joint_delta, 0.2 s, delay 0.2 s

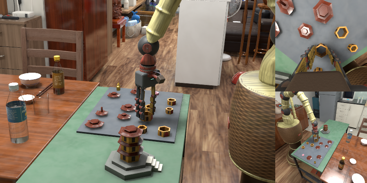R joints -2 20 40 96 0 23 42, 533 15 50, 0 0 -100, -64 -77 0, 48. Torso joints 227. Base. Camera 337 1301 649, 17 -92 -37, -98 -19 2

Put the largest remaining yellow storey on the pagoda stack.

R427464476512500552555492 B500500500
